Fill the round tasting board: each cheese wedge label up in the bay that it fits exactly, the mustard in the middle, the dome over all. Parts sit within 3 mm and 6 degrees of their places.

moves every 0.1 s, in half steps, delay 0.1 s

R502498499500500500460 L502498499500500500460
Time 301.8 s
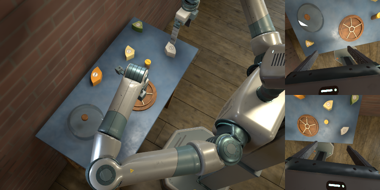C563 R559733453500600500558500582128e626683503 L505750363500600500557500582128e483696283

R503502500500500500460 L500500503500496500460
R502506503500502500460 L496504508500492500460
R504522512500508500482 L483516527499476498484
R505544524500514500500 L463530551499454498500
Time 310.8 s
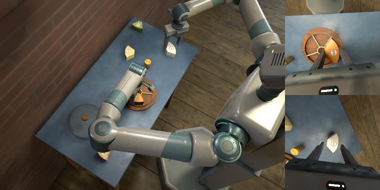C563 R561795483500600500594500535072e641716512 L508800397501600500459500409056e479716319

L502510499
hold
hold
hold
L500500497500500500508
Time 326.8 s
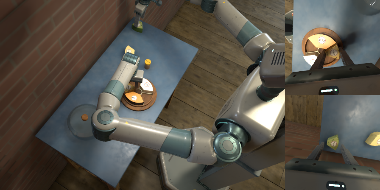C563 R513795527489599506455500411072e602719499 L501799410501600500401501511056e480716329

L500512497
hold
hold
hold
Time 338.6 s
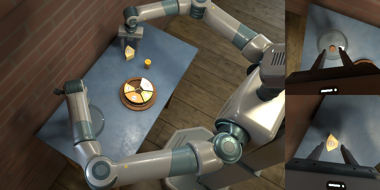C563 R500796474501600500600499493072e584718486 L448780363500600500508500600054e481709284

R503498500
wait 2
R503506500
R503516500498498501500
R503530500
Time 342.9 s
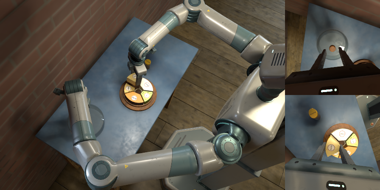C563 R509789420500600500539500408056e574713476 L448780363500600500508500600054e481708285

R501534502500502500500
R502540499
R502542499
R503536500
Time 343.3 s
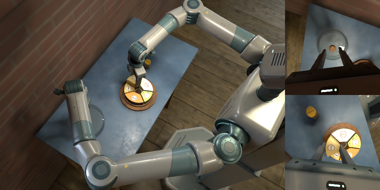C563 R509795420500600500538500408056e573716475 L448780363500600500508500600054e481708285

R503532500
R506526501
R503520500
R503510500
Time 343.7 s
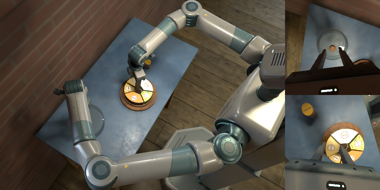C563 R509801420500600500538500407056e573720475 L448780363500600500508500600054e481708285

hold
hold
R503498500
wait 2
R503498500500500500508
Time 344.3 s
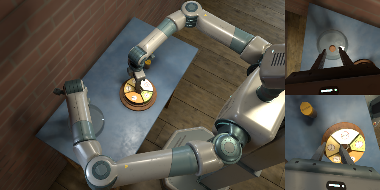C563 R509802420500600500538500407056e573721475 L448780363500600500508500600054e481708285

hold
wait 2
R503494500
R503488500
R503468500
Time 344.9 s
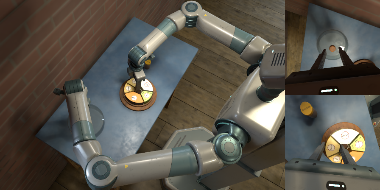C563 R509802420500600500538500407064e573721475 L448780363500600500508500600054e481708285

R503444500
R506426508500496500500
R513422518500488500500
R526438543500470500500
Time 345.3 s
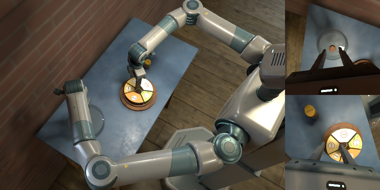C563 R508797420500600500538500407064e573717475 L448780363500600500508500600054e481708285

R541460571500448500500
R556484603499428498497
R567500622499414498500
R569510625499412498497e592506577
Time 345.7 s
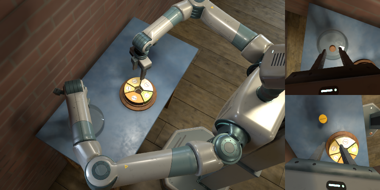C563 R514787430500600500560500420061e581712483 L448780363500600500508500600054e481708285

R565516616500418500500e590506568 Le497512507
R552516593500434500496
R537514562502454499500
R520508535502474499500
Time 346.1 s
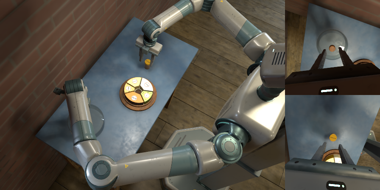C563 R524790450500600499590500455054e596713495 L448780364500600500508500600054e481709284

hold
hold
hold
hold
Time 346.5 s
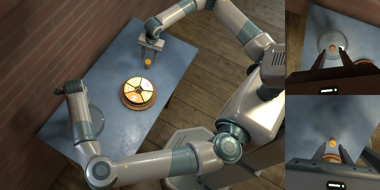C563 R527791454500600500594500466054e600714497 L448780363500600500508500600054e481709284

R503504500
R503512500
R503524500
R501532502
R501532502
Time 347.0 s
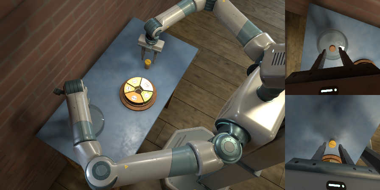C563 R527793454500600500594500466054e599715497 L448780363500600500508500600054e481709284

R503530500500502500496
R503522500
R504516499
R503508500498500501496
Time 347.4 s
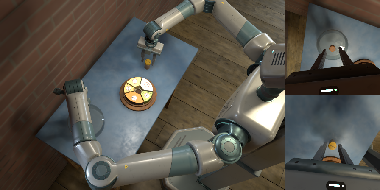C563 R526798454501600500594499465050e599718497 L448780364500600500508500600054e481709284

R503504500
R503502500500500500496
hold
R502500499500500500496
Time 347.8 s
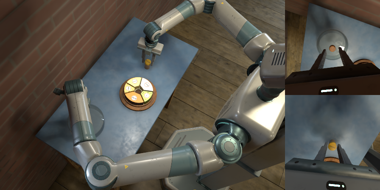C563 R526799454500600499594500465042e599719497 L448780363500600500508500600054e481709284

R502498499
R503498500500500500496
hold
R503498500500500500496
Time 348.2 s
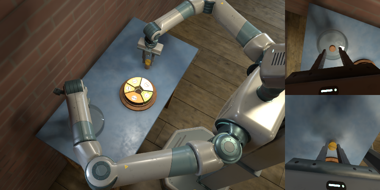C563 R526800454501600500594499465035e599719497 L448780363500600500508500600054e481709284

hold
R502494496
R500486490
R494466467
R486442439
R476420404
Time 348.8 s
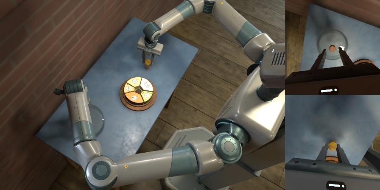C563 R526798453501600499594499465035e598718496 L448780364500600500508500600054e481709284

R469406377
R464410361e412448428
R463428355500498500500e410454419
R466456362
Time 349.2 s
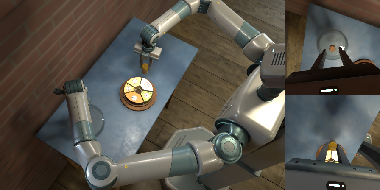C563 R521784435501600500594499465035e587711488 L448780363500600500508500600054e481709284

R469482374
R478504400
R484516433
R493518463
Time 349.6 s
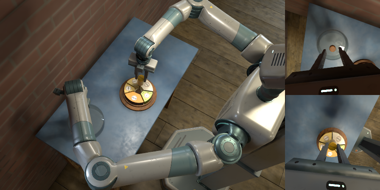C563 R515779415501600500594499466035e573707475 L448780363500600500508500600054e481709285

R498512484
hold
R503500500
hold
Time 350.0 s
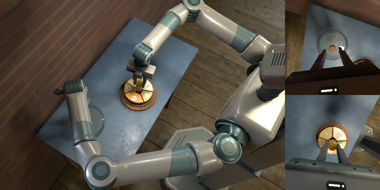C563 R514782409501600500594499466035e571709472 L448780364500600500508500600054e481709285

hold
R503504500
R504512502
R504526502
R504534502501500502500
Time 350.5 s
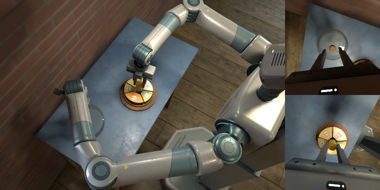C563 R514784409501600500594499466035e570709472 L448780363500600500508500600054e481709284

R503540500
R502540499
R503540500
R503534500
